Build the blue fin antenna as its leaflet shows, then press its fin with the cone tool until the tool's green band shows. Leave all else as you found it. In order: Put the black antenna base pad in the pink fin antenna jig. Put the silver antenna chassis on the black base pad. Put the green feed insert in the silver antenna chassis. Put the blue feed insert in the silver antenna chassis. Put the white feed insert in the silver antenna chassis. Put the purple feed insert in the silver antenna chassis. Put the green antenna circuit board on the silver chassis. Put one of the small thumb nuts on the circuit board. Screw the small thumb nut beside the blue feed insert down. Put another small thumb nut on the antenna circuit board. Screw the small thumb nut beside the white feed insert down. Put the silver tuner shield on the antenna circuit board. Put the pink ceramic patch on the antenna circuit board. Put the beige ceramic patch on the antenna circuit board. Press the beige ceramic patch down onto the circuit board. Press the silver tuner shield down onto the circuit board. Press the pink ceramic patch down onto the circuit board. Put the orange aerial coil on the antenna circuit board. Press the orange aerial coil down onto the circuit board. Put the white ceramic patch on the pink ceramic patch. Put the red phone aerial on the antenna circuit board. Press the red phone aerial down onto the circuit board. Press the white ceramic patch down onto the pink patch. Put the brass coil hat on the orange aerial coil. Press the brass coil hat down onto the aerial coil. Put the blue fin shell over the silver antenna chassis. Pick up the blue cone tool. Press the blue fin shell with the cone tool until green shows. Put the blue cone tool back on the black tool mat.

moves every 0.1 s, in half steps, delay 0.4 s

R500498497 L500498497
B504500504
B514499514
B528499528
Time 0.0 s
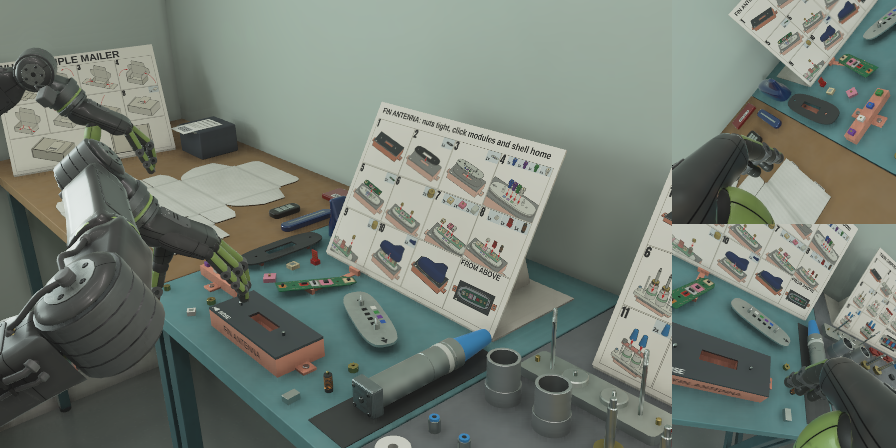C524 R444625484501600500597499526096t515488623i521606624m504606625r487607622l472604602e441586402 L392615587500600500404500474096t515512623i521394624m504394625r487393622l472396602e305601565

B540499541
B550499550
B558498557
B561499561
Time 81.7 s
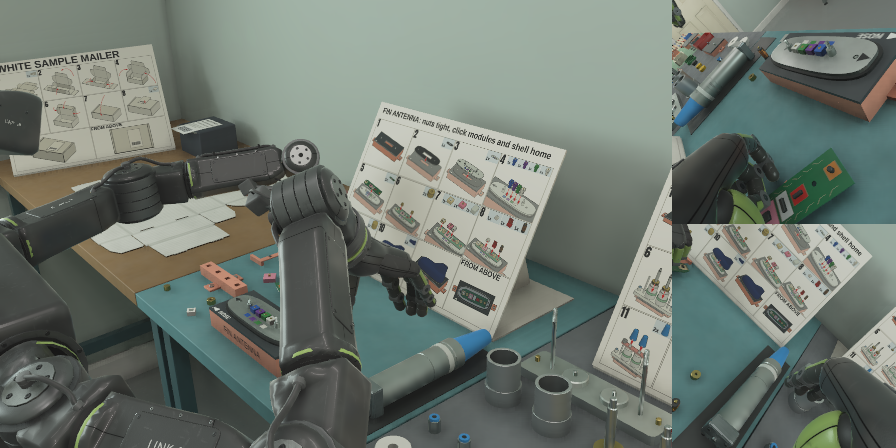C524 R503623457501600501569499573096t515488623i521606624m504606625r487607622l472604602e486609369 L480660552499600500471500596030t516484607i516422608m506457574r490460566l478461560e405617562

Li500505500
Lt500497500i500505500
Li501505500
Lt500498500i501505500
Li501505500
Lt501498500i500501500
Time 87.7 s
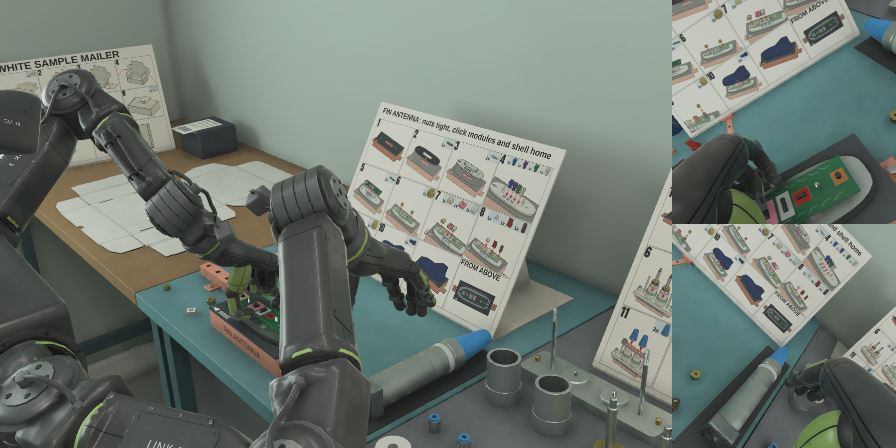C524 R503623457501600501569499573096t515488623i521606624m504606625r487607622l472604602e486609369 L463650512507599488423497437019t517477607i517431607m506456566r490458559l478459553e391575555

hold
Lt500499500i500501500
Lt501500500i500500501m500500499l500499499
Lt500502500i500498500m500500499
Lt499505501i499495500
Lt499507500i499492499m500500502r500500502l501500501
Lt499504500i499493500m500501505r500501504l501501504
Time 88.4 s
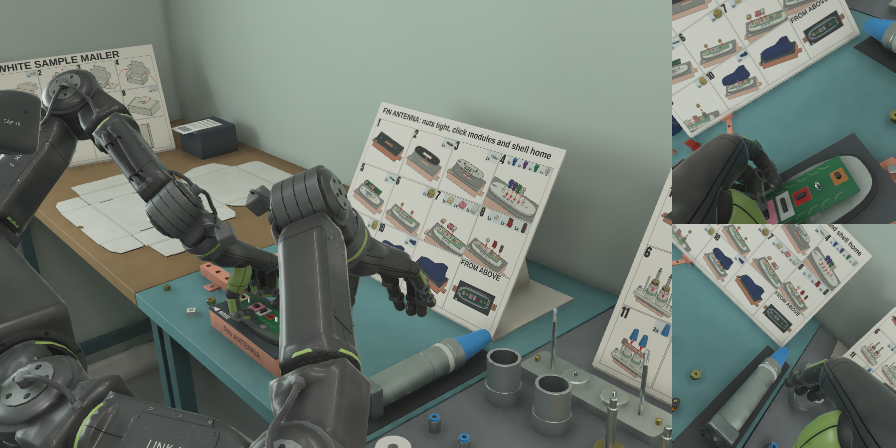C524 R503623457501600501569499573096t515488623i521606624m504606625r487607622l472604602e486609369 L463650512507599488423497437019t517477607i517431607m506456567r490458559l478460554e392575555

Li500496500m500500506r500501505l500501503
Li500499500m500501505r500501504l500500503
L498492501m500500503r500500502l500500502
L498480501m500500502r500500502
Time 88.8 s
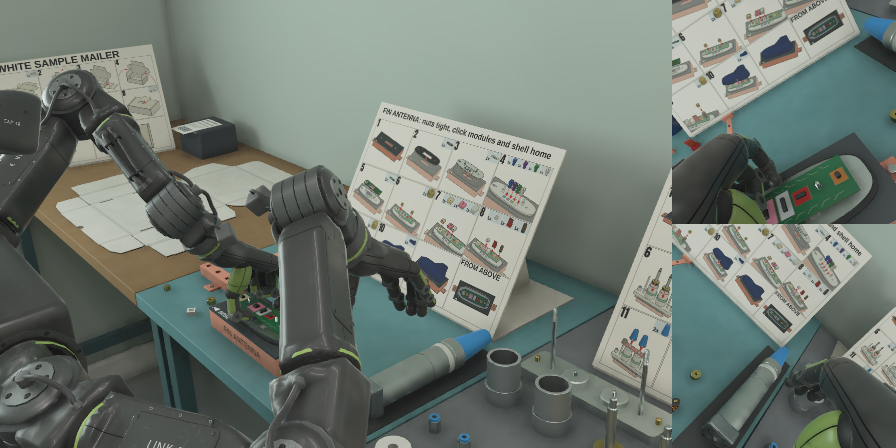C524 R503623457501600501569499573096t515488623i521606624m504606625r487607622l472604602e486609369 L463650512507599488423497437027t516482607i516426607m506456567r490459560l478459554e392575555

L500472500
L500468500m500500501l500500501
L498474501
L500486503l501501501
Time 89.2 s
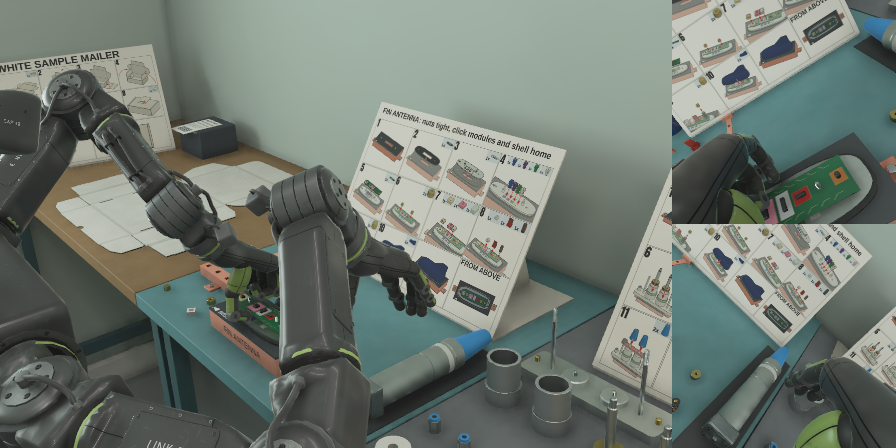C524 R503623457501600501569499573096t515488623i521606624m504606625r487607622l472604602e486609369 L463649512507599488423497437028t516483607i516423607m506457573r490460565l478460558e391575555

hold
L498498501
hold
L489500508500496500500t501494500i500505501e493492498
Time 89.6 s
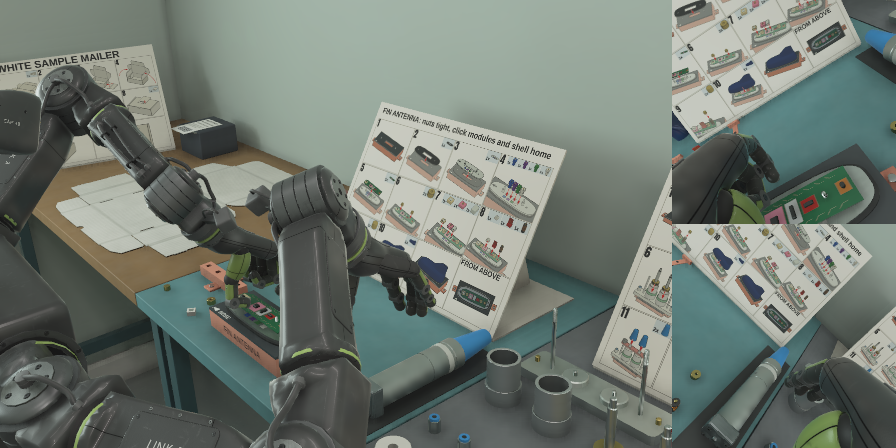C524 R503623457501600501569499573096t515488623i521606624m504606625r487607622l472604602e486609369 L463644512507599488423497437028t516483607i516423607m506456574r490460566l478460559e389573555

L478502524501486502500
L463504541504472502500
L451506555505458504500i501504500
L443508564505446504500
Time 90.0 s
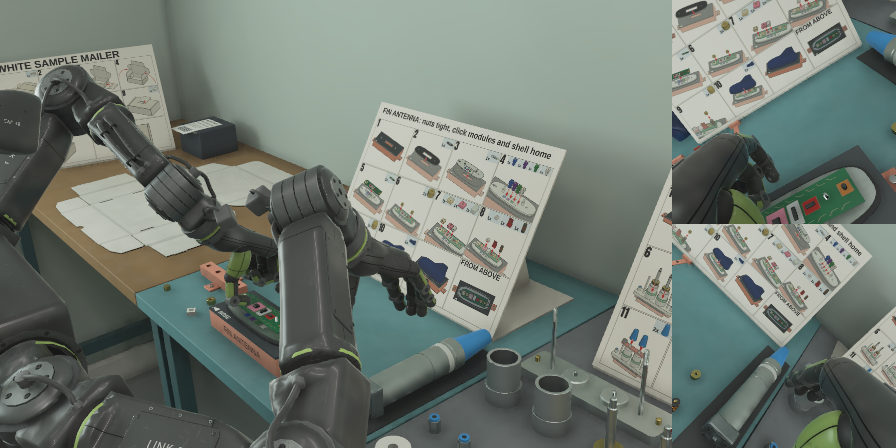C524 R503623457501600501569499573096t515488623i521606624m504606625r487607622l472604602e486609369 L462644512507599488423497436027t516482607i516424607m506456574r490460566l479461559e389573555

L439510569506436505500t500501500e484486495
L437514573506430508500t500500499i500503499m500500499e490486490
L439518572505428511500t501498500i500501500m500500501
L445526567504434509500t500498499i500502499m500500499
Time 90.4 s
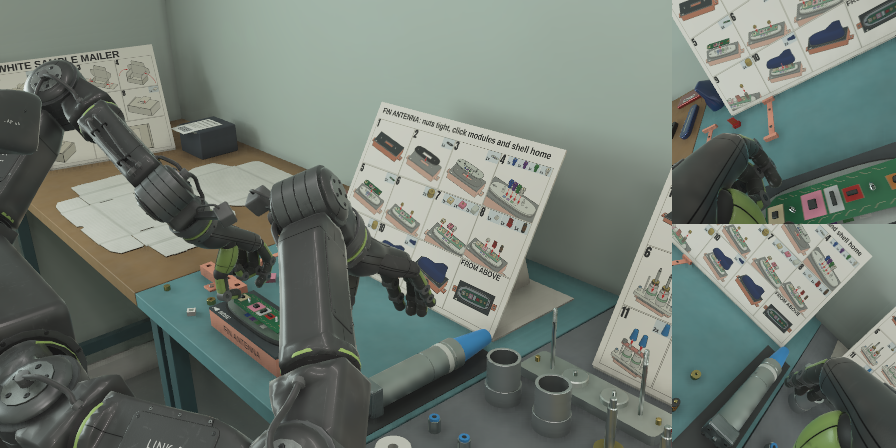C524 R503623457501600501569499573096t515488623i521606624m504606625r487607622l472604602e486609369 L453645523507599493445498416019t517477607i517430608m506456574r490460566l479461559e384571556

L452534557503446508500t500498500i500499500m500500501
L465540540502462506500
L483540520501478504500
L494530505
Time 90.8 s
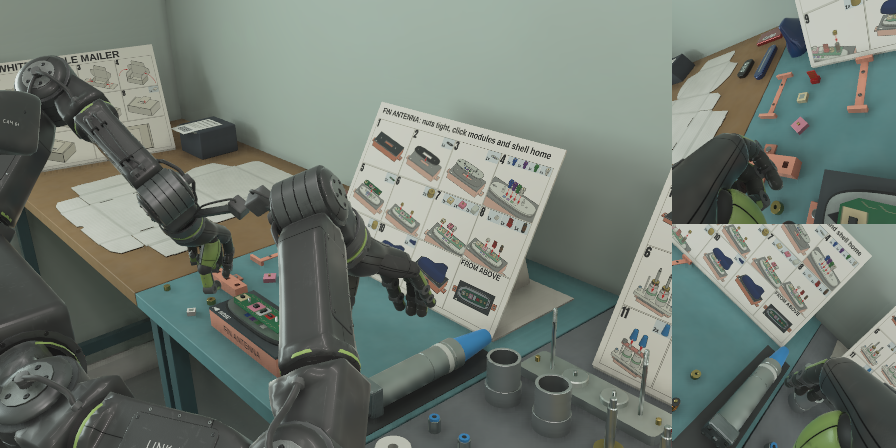C524 R503623457501600501569499573096t515488623i521606624m504606625r487607622l472604602e486609369 L440650538504600499493499400017t517476606i517432608m506457574r490460566l479461559e382570556

L497514500500498500500
hold
hold
L496504501
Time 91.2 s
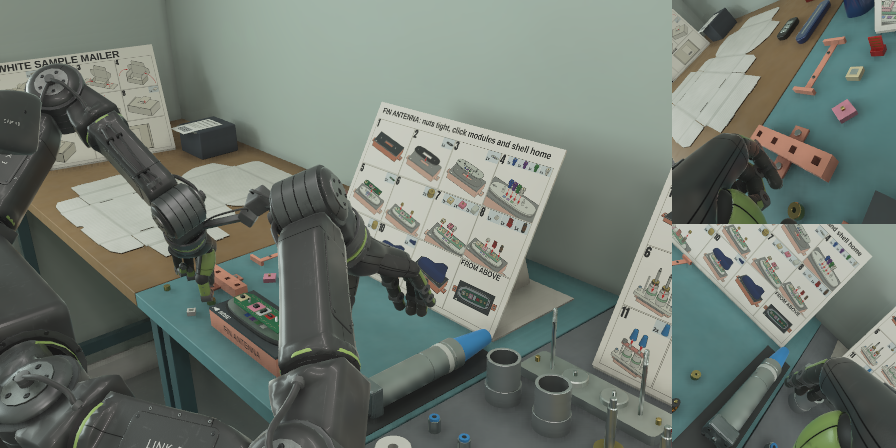C524 R503623457501600501569499573096t515488623i521606624m504606625r487607622l472604602e486609369 L436658544501600500512500401016t517475606i517431608m506456575r490460566l479461559e385574558

L496510501500498500500
L497512500
L497508500
hold
hold
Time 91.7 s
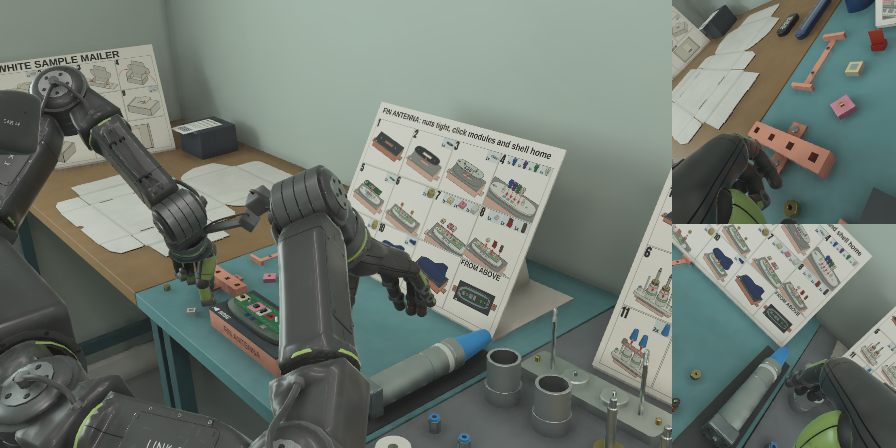C524 R503623457501600501569499573096t515488623i521606624m504606625r487607622l472604602e486609369 L435659544501600500512500401016t517475606i517431608m506456575r490460566l479461559e386575558

L498498501
hold
Lt501496500i501505500
hold
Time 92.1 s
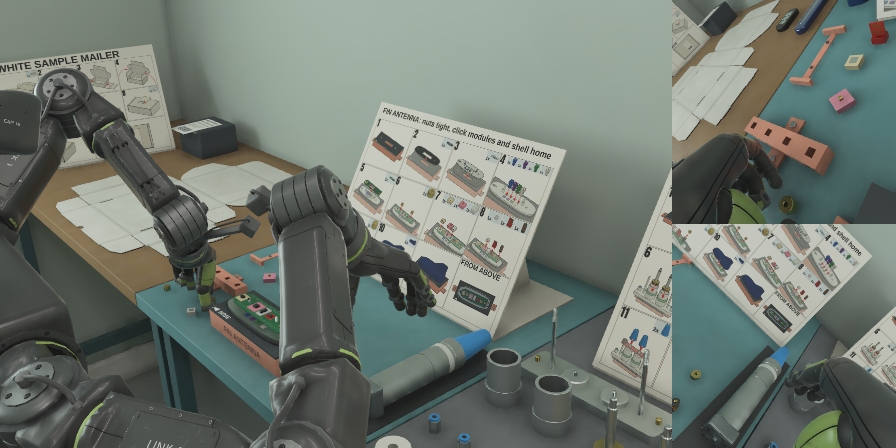C524 R503623457501600501569499573096t515488623i521606624m504606625r487607622l472604602e486609369 L435661544501600500513500401016t517475606i517431608m506456575r490460566l479461559e386575558

Li500505500
Lt500498500i500505500
Lt500498500i500505500
Lt500498500i501505500
Lt500497500i501505500
Lt500497500i501505500
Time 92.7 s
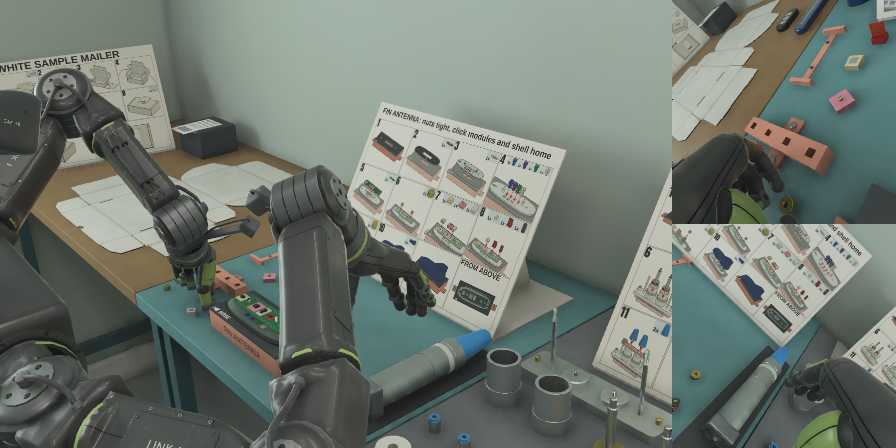C524 R503623457501600501569499573096t515488623i521606624m504606625r487607622l472604602e486609369 L435661544501600500513500401010t518471606i518436608m506456575r490460566l479461559e386575558

Lt500497500i500505500
Lt500499500i500503500
Lt500499499i500502499m500500499
Lt501497497i501503497m500500497r500500497l500500498
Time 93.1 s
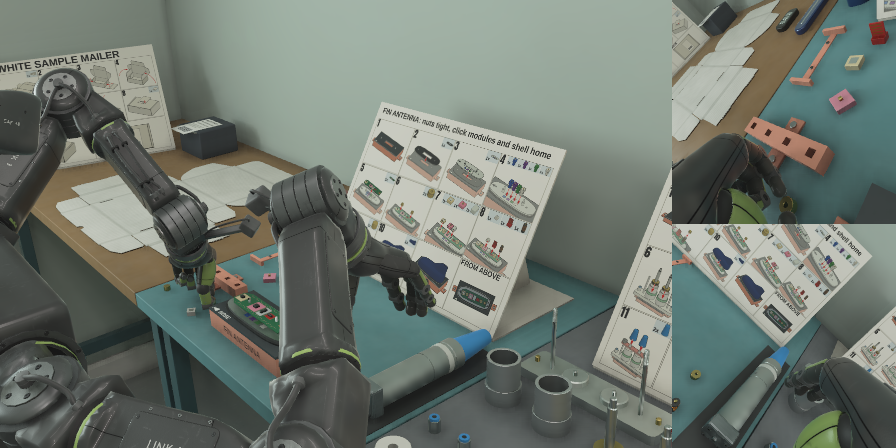C524 R503623457501600501569499573096t515488623i521606624m504606625r487607622l472604602e486609369 L435661544501600500513500401004t518468606i519442608m506457575r490460566l479461559e386575558

hold
L498494501t501495498i501505498m500500497r500500497l501500497
L498486501t500495498i501507498m500500497r500500497
L498480501m500500497l501499498
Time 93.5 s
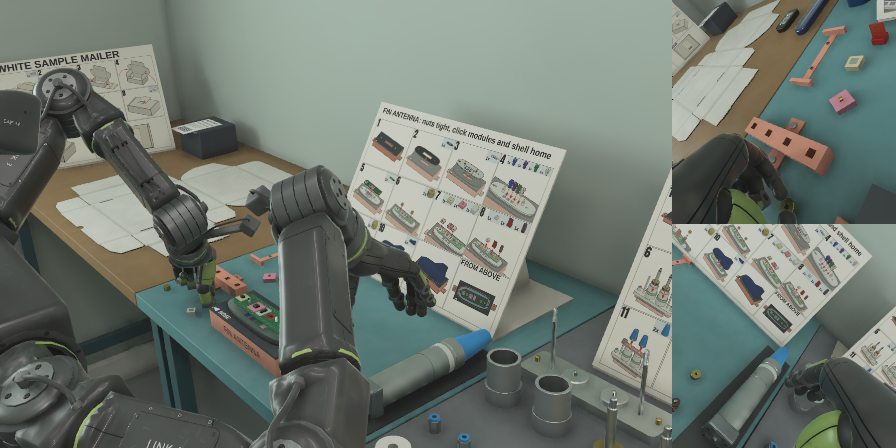C524 R503623457501600501569499573096t515488623i521606624m504606625r487607622l472604602e486609369 L435661544501600500513500401003t517468607i519443608m506457574r490460566l479461559e386575558

L497480500m500500497r500500497l500500498e492486493
L497486500
Li501506496m500500497r500499497l500500498
L498498501
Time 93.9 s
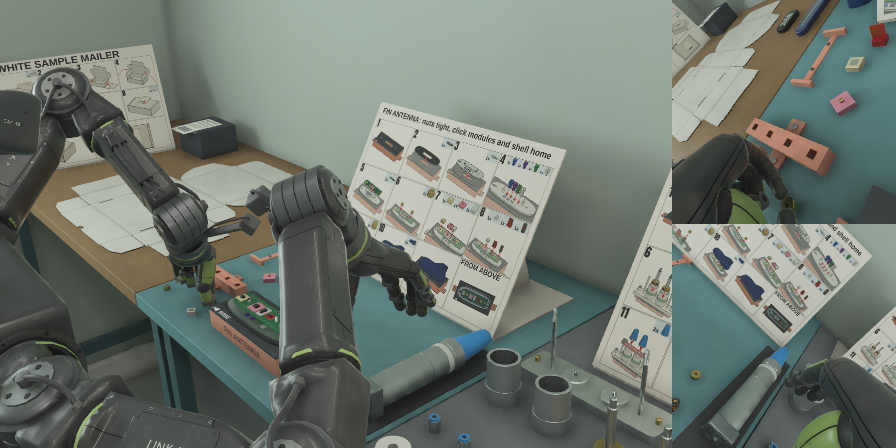C524 R503623457501600501569499573096t515488623i521606624m504606625r487607622l472604602e486609369 L435659544501600500513500401002t518467607i519443609m506456570r490460562l479461556e385574558

Lm500500497r500499497l500499498
L498496501
L500482497500496500500m500499498r500499498l500499498
L505464494500490500500
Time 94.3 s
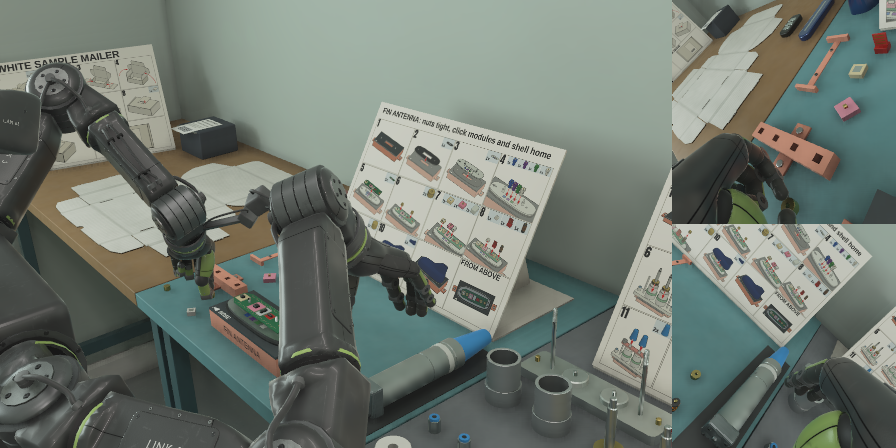C524 R503623457501600501569499573096t515488623i521606624m504606625r487607622l472604602e486609369 L435657543501600500513500401002t518467607i519443609m506456567r490459559l479460554e384573557

L516450481501482502500
L528444467501474502500m500499499r499499499l500499500
L542448449500466500500
L551456438500460500500
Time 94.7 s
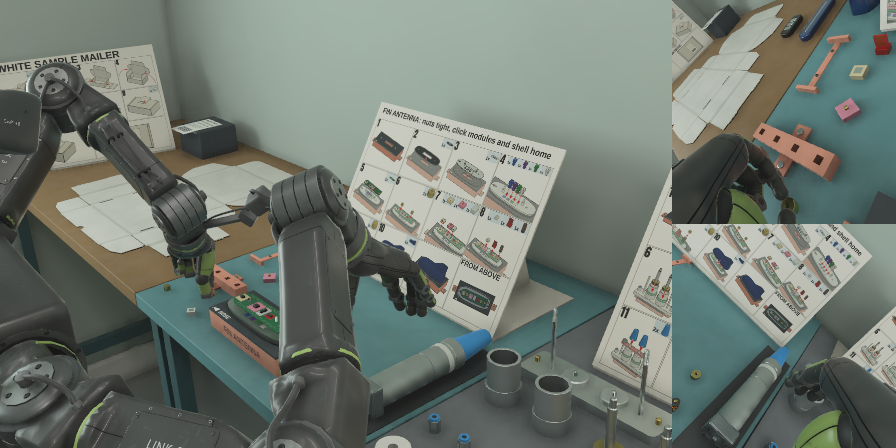C524 R503623457501600501569499573096t515488623i521606624m504606625r487607622l472604602e486609369 L436654543501600500515500401002t518467607i519443609m506456564r490458557l478459552e384571556

L555468433498460501500e571496431
L553480437497464500500e565502433
L543494447499472498500
L532506459500482500500
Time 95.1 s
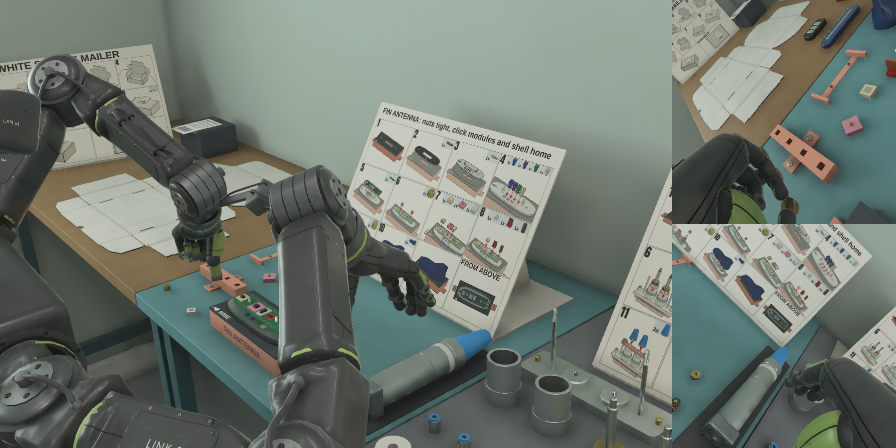C524 R503623457501600501569499573096t515488623i521606624m504606625r487607622l472604602e486609369 L443643535500600500536500407003t518467607i519443609m506455563r490458556l478458551e395568545

L518520477500488500500
L507524490
L499516498499498498500
hold
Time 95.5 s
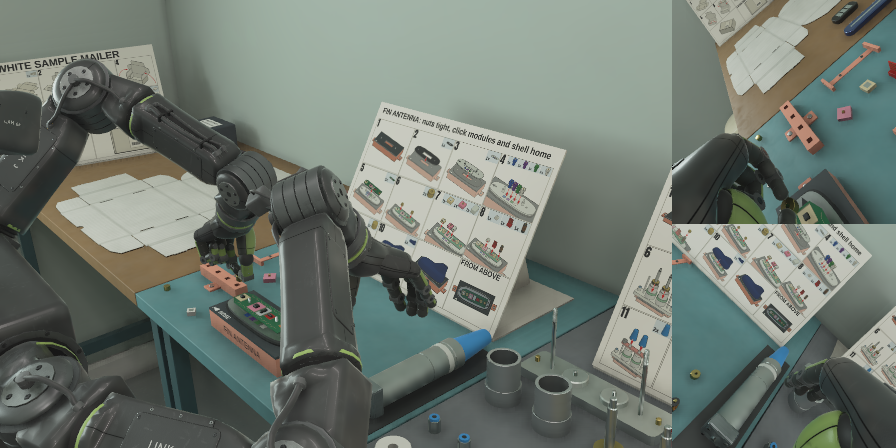C524 R503623457501600501569499573096t515488623i521606624m504606625r487607622l472604602e486609369 L454640522500600500557500418003t518467607i519443609m506455563r489457556l478458551e407569533

L498500501
hold
hold
L496500501500500503500
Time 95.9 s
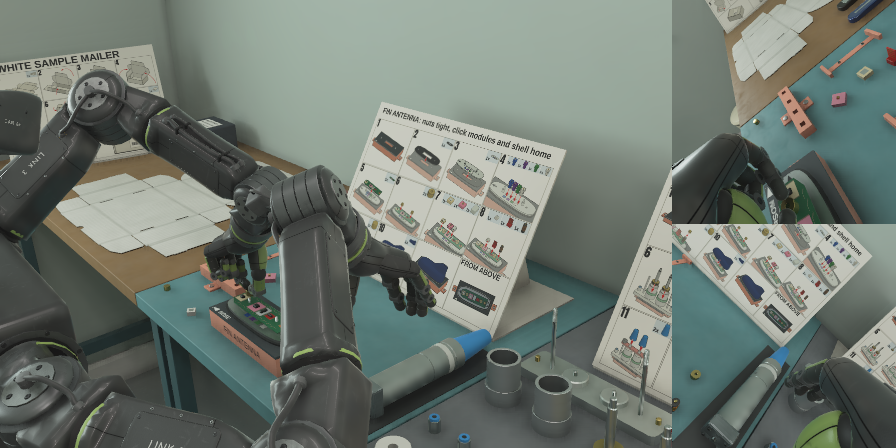C524 R503623457501600501569499573096t515488623i521606624m504606625r487607622l472604602e486609369 L456644520500600499561500420003t518467607i519443609m506455563r489457556l478458551e409572533

L494502499498500504500
L494504499498500504500
L496504501
L496502501
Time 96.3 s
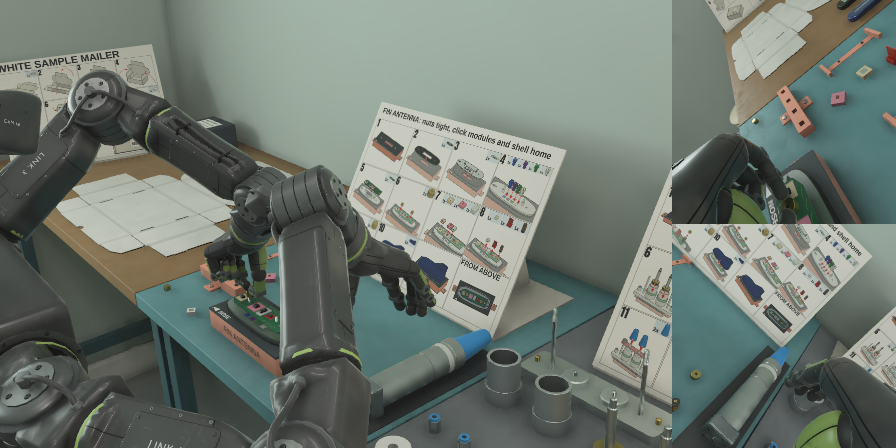C524 R503623457501600501569499573096t515488623i521606624m504606625r487607622l472604602e486609369 L456645520500600499561500420003t518467607i519443609m506455563r489457556l478458551e410572533

L496502501
L496504501
L496504501
L498502501
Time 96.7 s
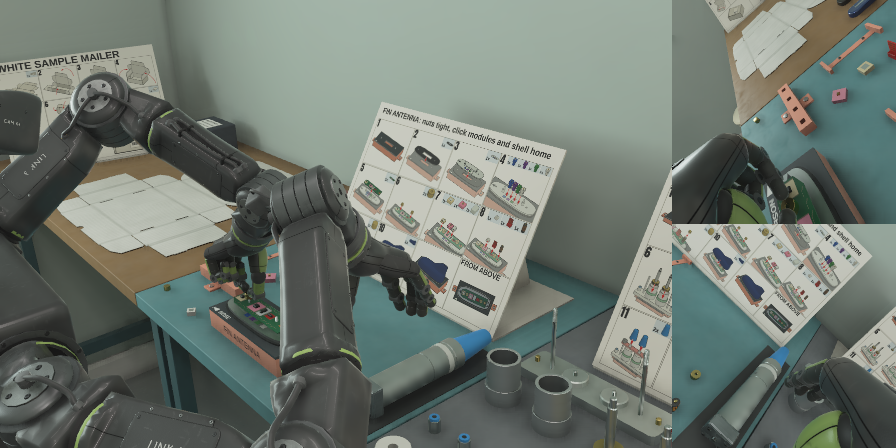C524 R503623457501600501569499573096t515488623i521606624m504606625r487607622l472604602e486609369 L455646519497600498561500420003t518467607i519443609m506455563r489457556l478458551e410573533

L500500500
hold
hold
Lt500493496i501508495
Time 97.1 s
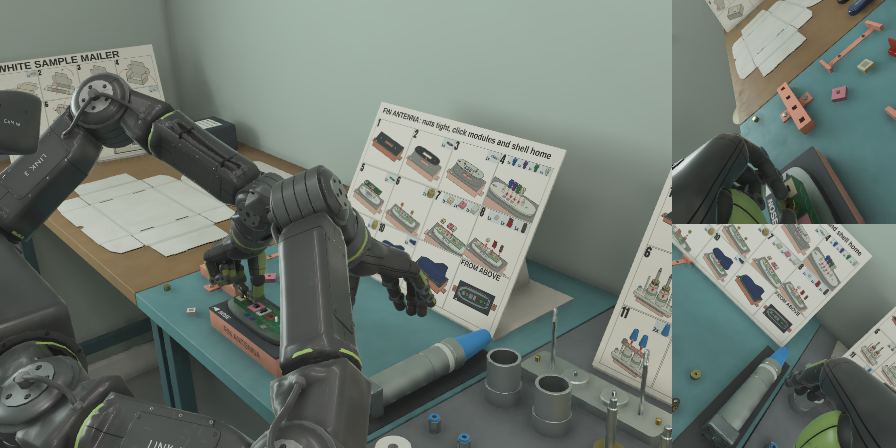C524 R503623457501600501569499573096t515488623i521606624m504606625r487607622l472604602e486609369 L455647519497600498561500420003t518467607i519443608m506455563r489457556l478458551e410573533

L500500500500506500500t500492496i501509495
L498500501499532498500
L500500503499562498500r500499500
L500500503497588500500
L500500503496602498500e452482540
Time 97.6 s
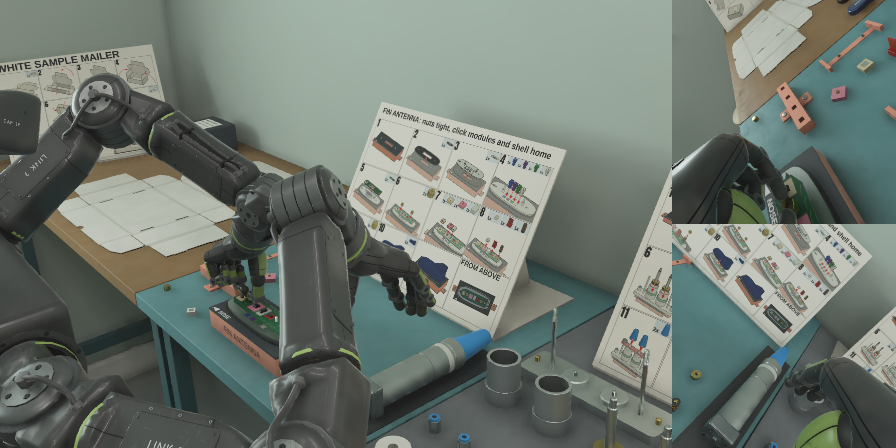C524 R503623457501600501569499573096t515488623i521606624m504606625r487607622l472604602e486609369 L455647519497600499559501419003t517467607i518443608m506455563r489457556l478458551e410573533

L501500504496608498500
L501500502497608500500
L501500502497608500500e433512571
L503500500496608498500
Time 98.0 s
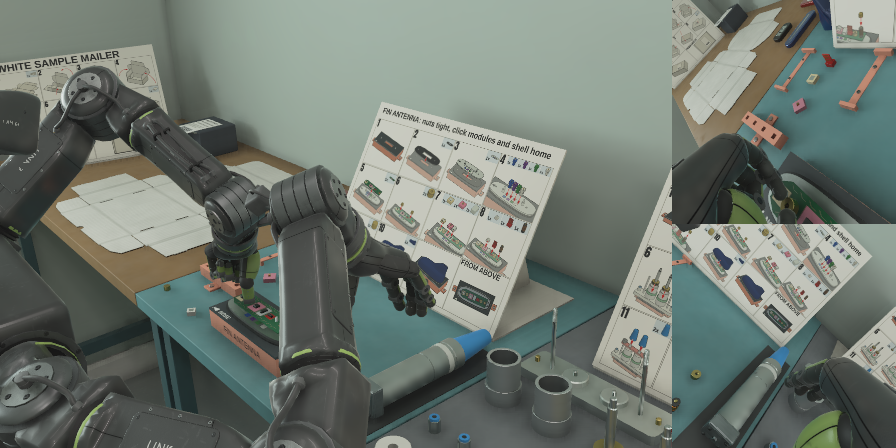C524 R503623457501600501569499573096t515488623i521606624m504606625r487607622l472604602e486609369 L456647520497600498504498400003t517467607i518443608m506455563r490457556l478458551e403570539

L502498499496608498500
L500498497496608498500e427548573
L500498497498600497500
L500498497498590497500
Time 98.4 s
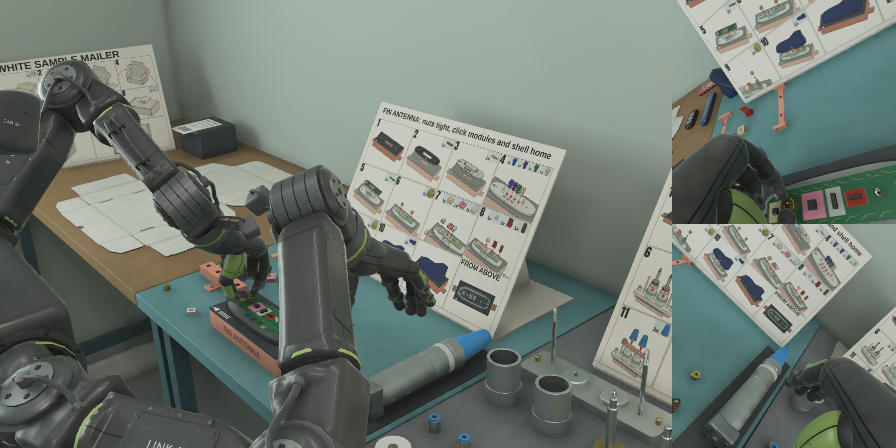C524 R503623457501600501569499573096t515488623i521606624m504606625r487607622l472604602e486609369 L456647520497600499431497428003t517467607i518443608m506455563r490457556l478458551e389572554

L500498497496586498500
L500498497497582500500
L501498494499582498500e502578530
L501498494498586497500e523608528
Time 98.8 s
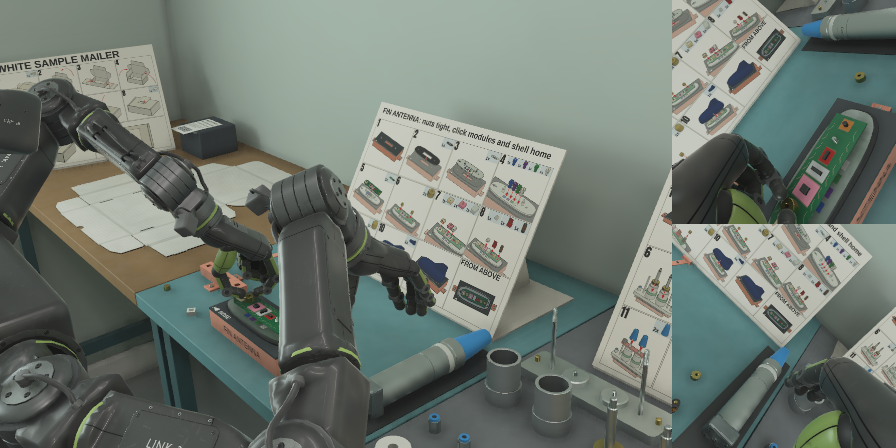C524 R503623457501600501569499573096t515488623i521606624m504606625r487607622l472604602e486609369 L457647520497600499400497494003t517467607i518443608m506455563r490457556l478458551e376583568

L499498496498590497500e536616519
L499498496498596497500
L499498496497604500500
L496498495497610500500
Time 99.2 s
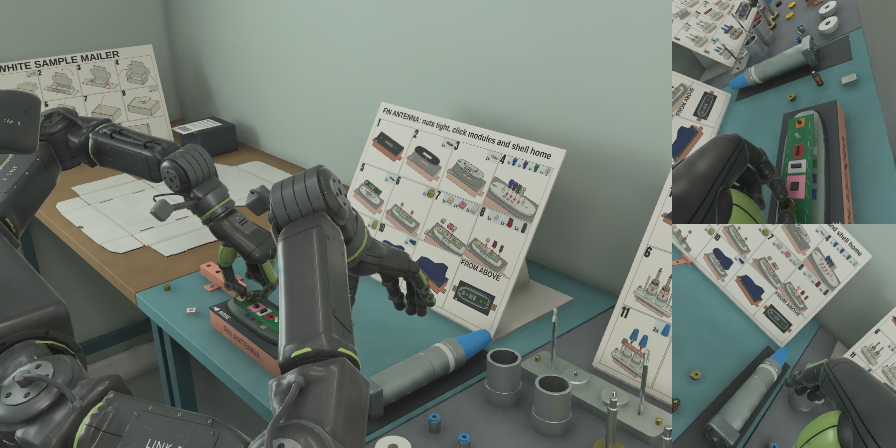C524 R503623457501600501569499573096t515488623i521606624m504606625r487607622l472604602e486609369 L457647520497600499415498553003t517467608i518444609m506455563r490457556l478458551e376600574

L496498495497612500500
L495498496499610498500e588502451
L495498496499610498500
L495498496499610498500e581482438
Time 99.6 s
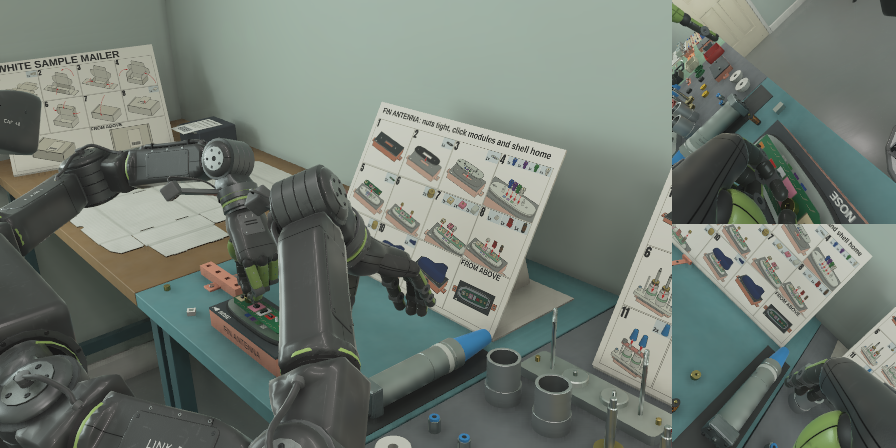C524 R503623457501600501569499573096t515488623i521606624m504606625r487607622l472604602e486609369 L457647519497600498474501597003t517467607i518444609m506455563r490457556l478458551e389614572

L493498498500610500500e566452437
L494498499500606500500e553428437
L494498499500596500500e536410437
L496498501500570500500e524424448
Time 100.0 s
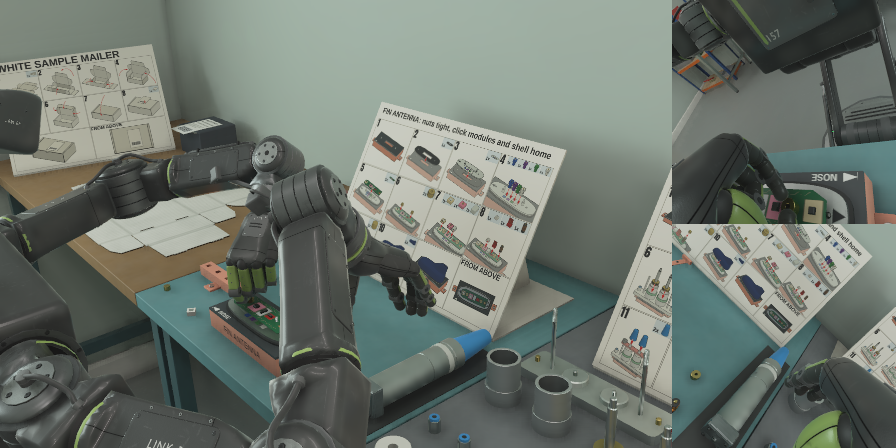C524 R503623457501600501569499573096t515488623i521606624m504606625r487607622l472604602e486609369 L457647519498600497552503585003t518467607i518444609m506455563r490457556l478458551e406614561

L497498502503534500500
hold
hold
hold
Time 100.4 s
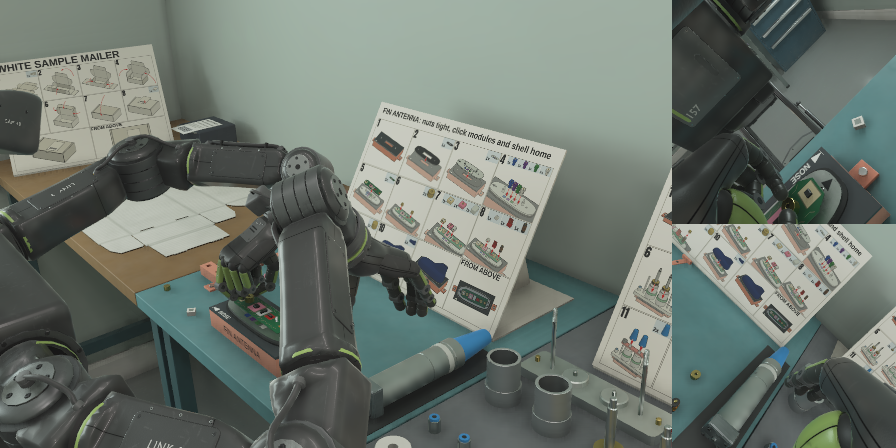C524 R503623457501600501569499573096t515488623i521606624m504606625r487607622l472604602e486609369 L456647518498600497594503535003t518467607i518443609m506455563r490457556l478458551e414598549

L497500500t500496498i501505498
L497502500502494499500t501500500i500501500
L498502501501468502500t500502500i500498500e490496510
L500502500501438502500t500505501i499495500
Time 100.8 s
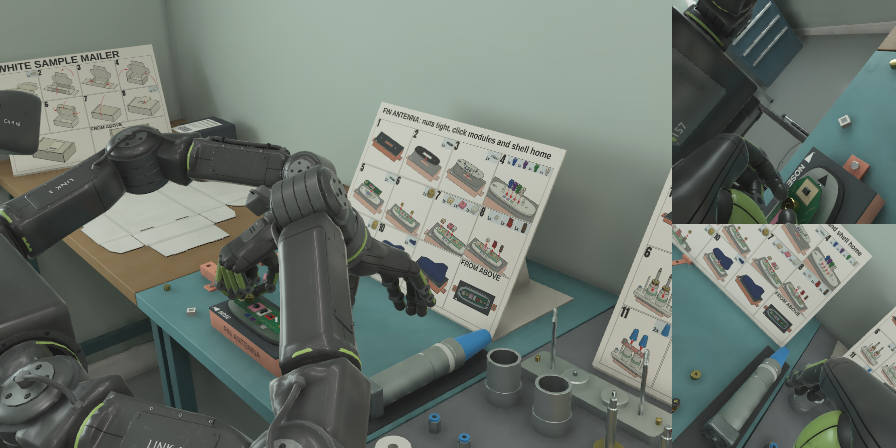C524 R503623457501600501569499573096t515488623i521606624m504606625r487607622l472604602e486609369 L456647518497600498595503531003t518467607i518443609m506455563r490457556l478458551e414597548

L500500500503414500500t499505500i499494500e461496541
L498498501503402500500t500502500i499495500m500500501
L498496504504396502500t500499499i500497499m500501505r500500503l500500503e435506560
L500498503503394500500t500498499m500500506r500502506l501502505e425520564
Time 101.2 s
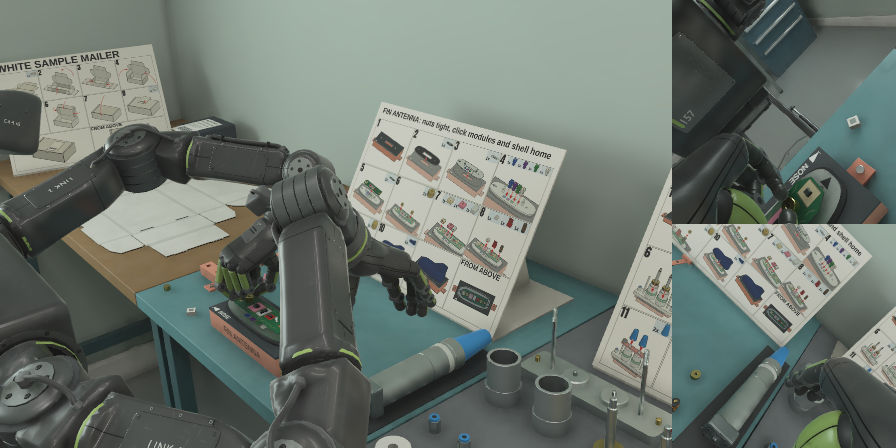C524 R503623457501600501569499573096t515488623i521606624m504606625r487607622l472604602e486609369 L456647518497600498585503552006t518469607i518442608m506455563r490457556l478458551e412597551

L500498503503394500500m500500506r500501504l501503504
L500496503503394500500m500500505r500502505l501502504e413482544
L498496504503394500500t500499500m500501505r500502503l500500502
L498496504502396499500r500502503l500500502e420450516
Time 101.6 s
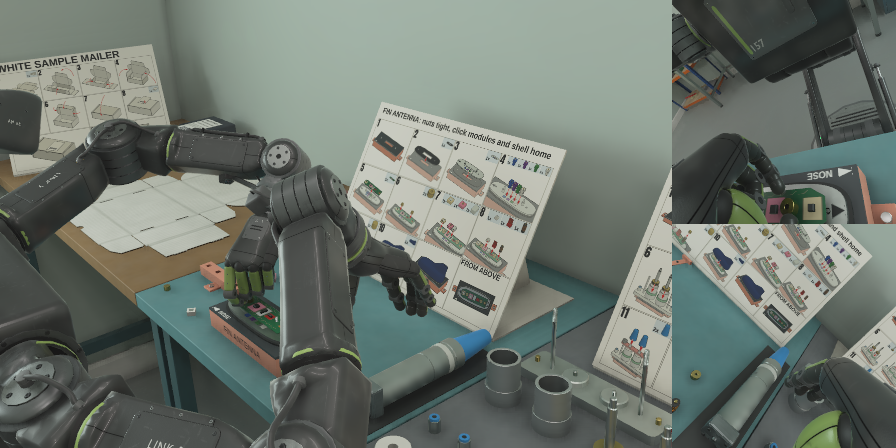C524 R503623457501600501569499573096t515488623i521606624m504606625r487607622l472604602e486609369 L457648518497600499527501596010t518471607i518437608m506455567r490457559l478459554e399598563

L498498504502400499500r500500502l500500502
L498498504502402499500m500500501r500500502e445414476
L497498502503408500500
L496498501503416500500l501500501e483378419
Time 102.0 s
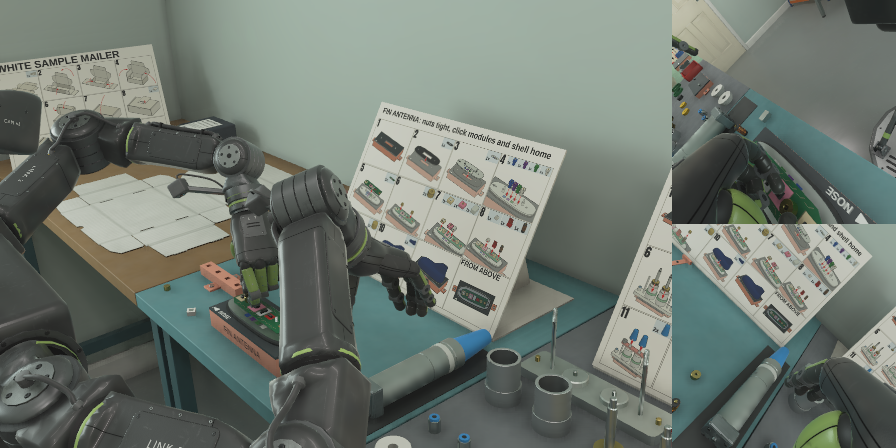C524 R503623457501600501569499573096t515488623i521606624m504606625r487607622l472604602e486609369 L457647519497600499452499588009t518470607i518436608m506456573r490460564l478460557e382592570

L496498501503422500500
L495498504503432500500
L495498504503440500500
L495498504503444500500e520440391
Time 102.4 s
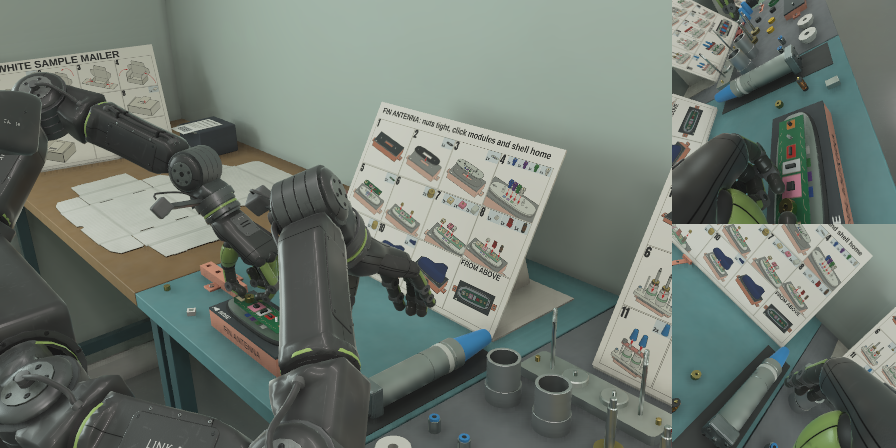C524 R503623457501600501569499573096t515488623i521606624m504606625r487607622l472604602e486609369 L457648520497600498407498538008t518469607i518436608m506456574r490460566l478461559e374571560

L495498504503438500500e519464414
L496500505501428502500e525476425
L497500502503418500500e530490449
L498498501503408500500e540508481
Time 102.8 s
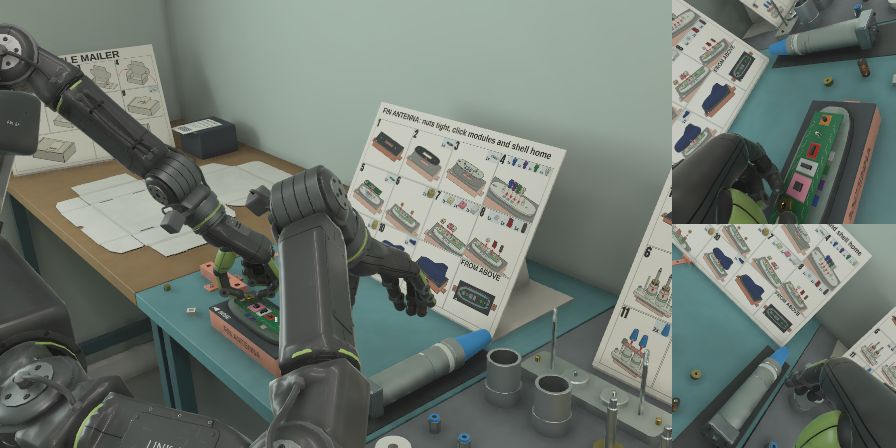C524 R503623457501600501569499573096t515488623i521606624m504606625r487607622l472604602e486609369 L457647520497600499400497492008t518469607i518436608m506456574r490460566l479461560e377551534

L498498501503400500500e552524504
L497498500503396500500e567538518
L496500498504394502500e578552525
L496500498502394503500e581564530
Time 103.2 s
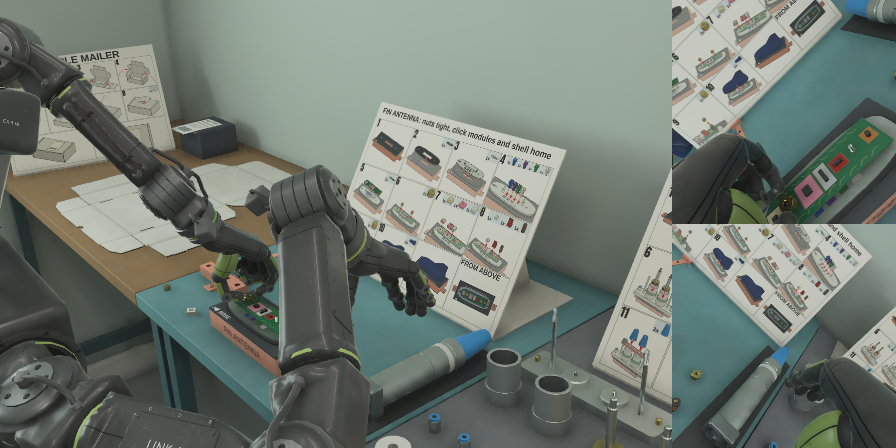C524 R503623457501600501569499573096t515488623i521606624m504606625r487607622l472604602e486609369 L456647520497600499422497438008t518469607i518436608m506456574r490460566l479461560e383549524

L495500496501394502500e578572532
L495500496501394502500e570568521
L495500496501396502500e563570519
L496500495501404502500e553570521
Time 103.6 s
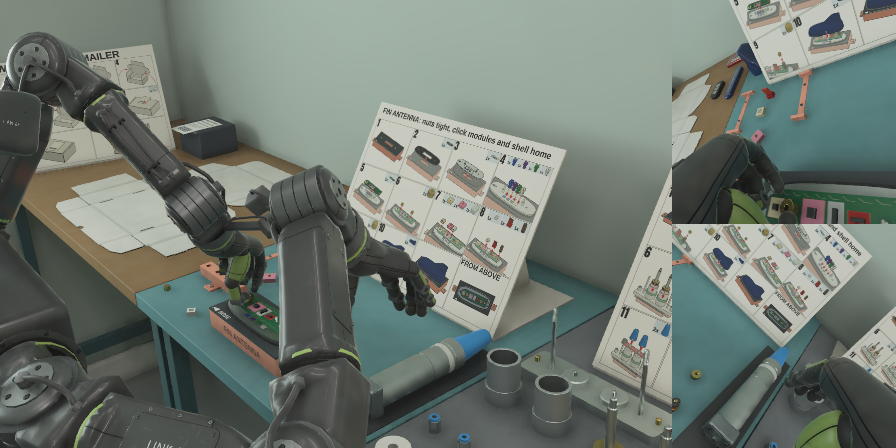C524 R503623457501600501569499573096t515488623i521606624m504606625r487607622l472604602e486609369 L456647520498600499488499401008t518469607i518436608m506456574r490460566l479461560e398559528

L496500498501414502500e539558519
L497500500500446503500
L497500500498480501500
hold
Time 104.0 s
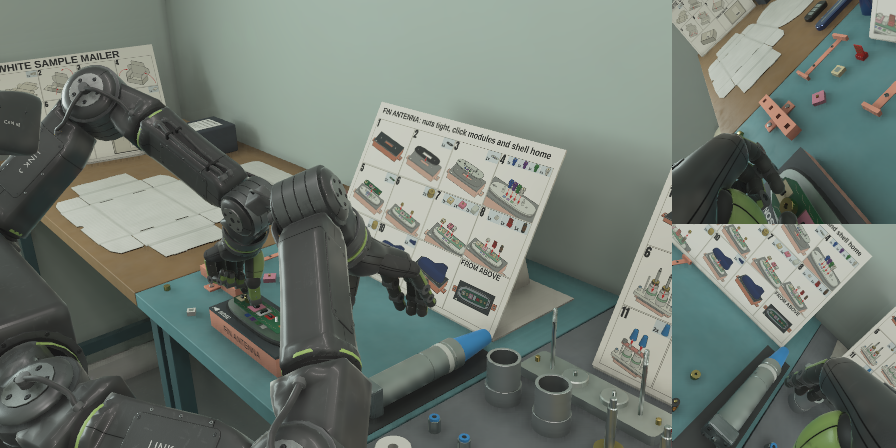C524 R503623457501600501569499573096t515488623i521606624m504606625r487607622l472604602e486609369 L456647519498600499559500419008t518469607i518436608m506456574r490460566l479461560e410573533

L497498500500500500500
hold
Lt500496500i500505500
Lt500495500
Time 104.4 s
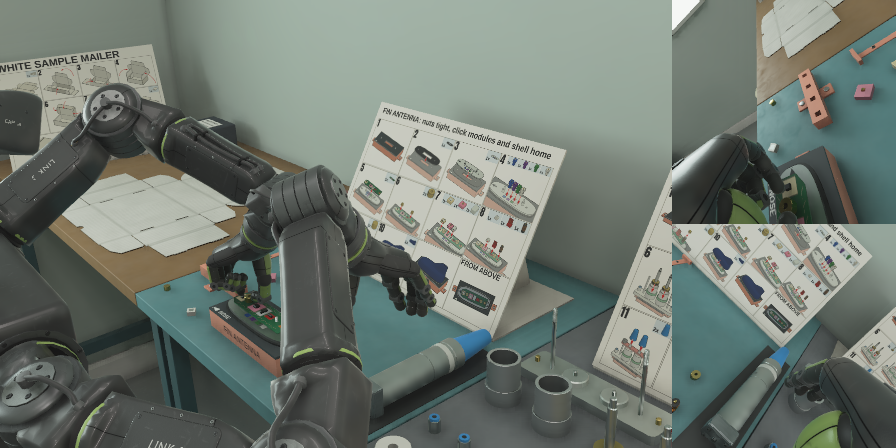C524 R503623457501600501569499573096t515488623i521606624m504606625r487607622l472604602e486609369 L455647519497600498577501436008t518469607i518436608m506456574r490460566l479461560e413577534

hold
Lt500502500i501505500
Lt500502499i500501499
Lt500499498i501503498l500500499
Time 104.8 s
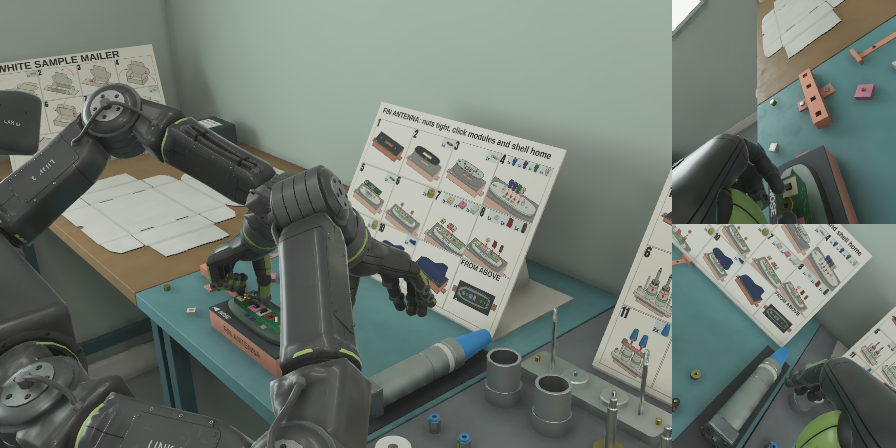C524 R503623457501600501569499573096t515488623i521606624m504606625r487607622l472604602e486609369 L456647519497600499577501436004t518467607i518439608m506456574r490460566l479461560e413577534

L498500501500504500500t500497498i500503498m500500497r500499498l500500498
L498498501499528498500t500496499r500500497l500500497
L497498502499558498500i500504499m500500497e480472497
L498500504497582500500t500496498i501505498m500500497r500500497l501500498e470464500
L498500504497596500500t500495498i501506498m500500497r500500497l501499498
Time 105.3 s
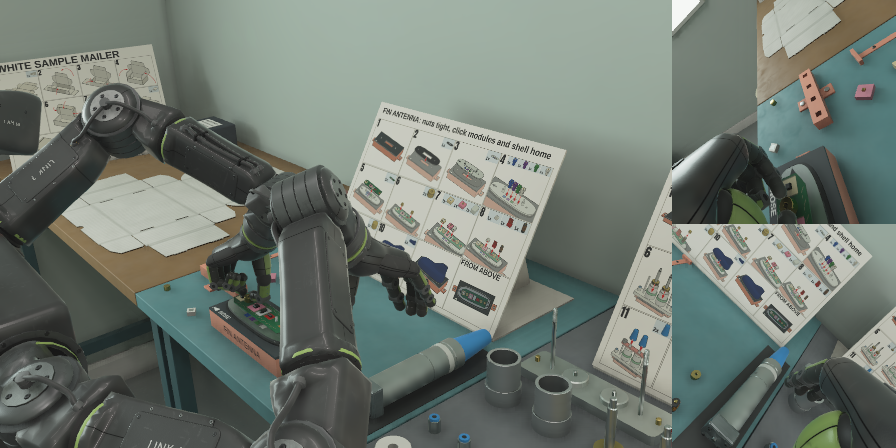C524 R503623457501600501569499573096t515488623i521606624m504606625r487607622l472604602e486609369 L455647519497600499577501436003t518468606i519442607m506456574r490460566l479461559e413577534

L498500504496604498500t500494497i501507497m500500497l501499498
L501500504496604498500m500500497r500499497l500500498
L502500503496604498500t500493496i501508496m500500497l500500498
L501500502496604498500t500492496m500500497r500499497l500500498
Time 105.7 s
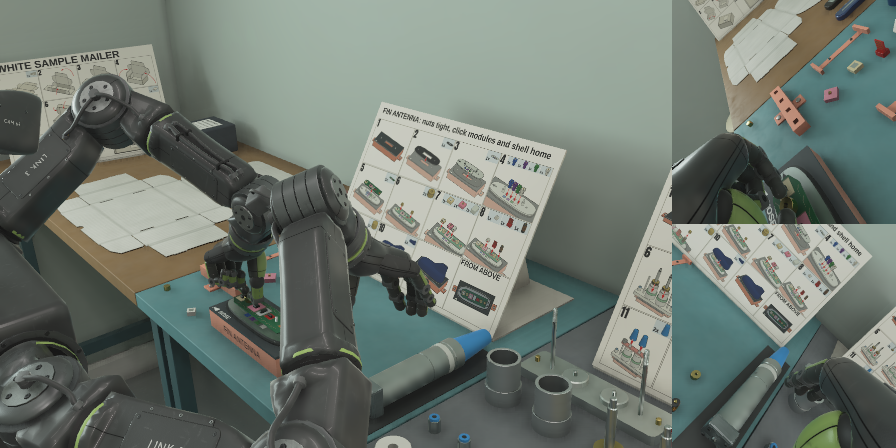C524 R503623457501600501569499573096t515488623i521606624m504606625r487607622l472604602e486609369 L455647519497600499539500408003t518467606i518442608m506456570r490460562l479461556e407572536

L501500502496604498500
L501500502497604500500m500499498r500499498l500499498
L502500499499604498500e430542571
L502500499496602498500
